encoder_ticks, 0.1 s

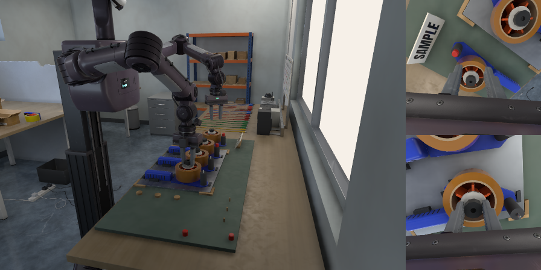R joints 103 18 -124 108 -58 3 -84, 403 -63 96, 0 0 -100, 99 -16 0, 29. L joints 123 63 -133 109 -72 9 -109, 441 337 177, 0 -1 -100, -88 -48 1, 36. Torso joints 795. Base. Camera 698 -1017 551, -22 92 -32, 97 23 -1
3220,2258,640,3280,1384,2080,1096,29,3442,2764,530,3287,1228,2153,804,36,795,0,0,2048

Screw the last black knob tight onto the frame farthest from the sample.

3181,2279,683,3274,1342,2054,1385,20,3441,2763,530,3286,1229,2153,804,36,795,0,0,2048
